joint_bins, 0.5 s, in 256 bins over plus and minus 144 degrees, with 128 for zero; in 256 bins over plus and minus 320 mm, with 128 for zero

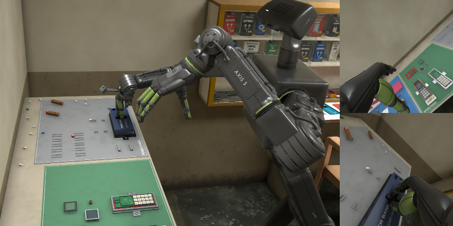R joints 65 44 -72 71 36 -97 103, 563 -426 55, -4 -4 -100, 18 -98 3, 8, tips 15 32 124, 24 56 126, 6 55 125, -10 43 56, -22 42 51. L joints 112 66 -70 108 86 -98 41, 445 309 413, 0 0 -100, -100 0 0, 96, tips 15 12 123, 21 -106 124, 4 -106 125, -13 -107 122, -28 -104 102. Torso joints 471. Base. Camera 543 1200 840, -11 -90 -43, -99 9 7

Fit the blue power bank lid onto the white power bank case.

128 127 128 127 128 128 127 0 128 128 128 128 128 128 128 128 128 128 128 128 128 128 128 128 128 128 128 128 128 128 255 128 128 128 128 128 128 128 128 128 128 128 128 128 128 128 128 128 128 128
